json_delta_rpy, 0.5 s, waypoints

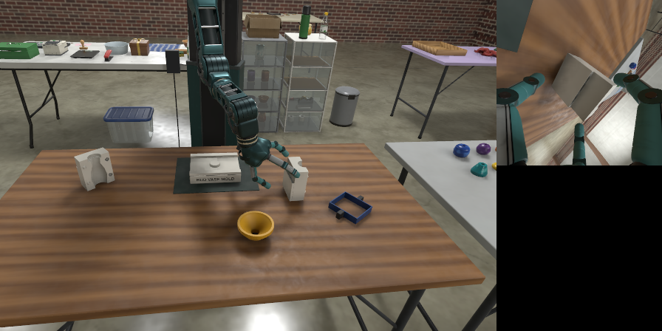R 385 357 89, -27 72 -65, -22 61 76, 119, tips 0 -68 153, 59 34 153, -59 34 153. Base. Camera 1210 384 623, -83 -14 -54, -19 98 5

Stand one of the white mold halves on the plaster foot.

{"arm": {"position": {"x": -6.2, "y": 15.2, "z": -13.5}, "rotation": {"roll": 0.0, "pitch": -0.1, "yaw": -0.1}, "thumb": {"thumb_x": 0.0, "thumb_y": -0.1, "thumb_z": 0.0}, "index": {"index_x": 0.0, "index_y": 0.7, "index_z": 0.0}, "middle": {"middle_x": 0.0, "middle_y": 0.7, "middle_z": 0.0}}}
